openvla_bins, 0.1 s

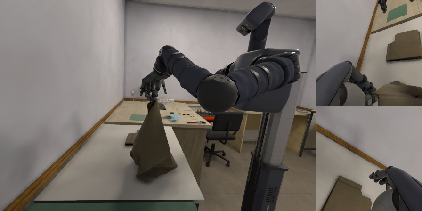R -4 -99 1070, -6 98 20, -99 -8 10, 96, tips 15 -12 123, 21 106 124, 4 106 125, -13 107 122, -28 104 102. L -26 -39 726, -6 98 20, 62 20 -76, 0, tips 16 -36 125, 20 -50 126, 5 -49 127, -12 -47 122, -28 -88 110. Base. Camera 532, 6 -98 -20

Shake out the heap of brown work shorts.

128 128 128 128 128 128 255 128 128 128 128 128 128 128 128 128 128 128 128 128 128 128 129 120 133 131 126 129 0 128 128 128 128 128 128 128 128 128 128 128 128 128 128 128 128 128 128
